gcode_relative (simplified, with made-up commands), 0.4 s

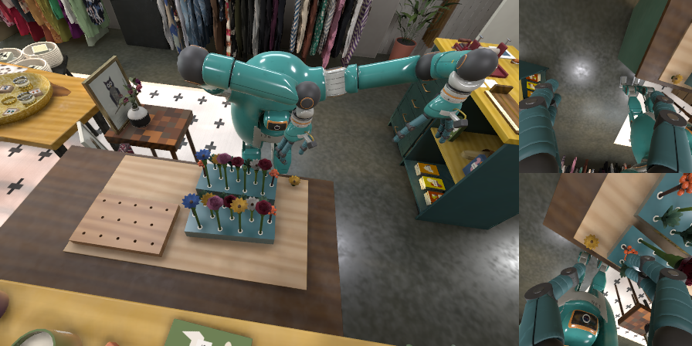R 390 12 221, 0 0 -100, 42 -91 0, 57, tips 0 -38 145, 12 37 146, -12 37 146. L 426 395 324, 0 0 -100, 0 -100 0, 126, tips 0 75 145, 12 -74 147, -12 -74 147. Base. Camera 924 -177 823, -61 9 -79, 9 100 5

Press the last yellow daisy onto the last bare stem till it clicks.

T1 G91 G1 X-13.3 Y26.4 Z-68.0 A-0.2 B-0.2 C16.0 S57.1
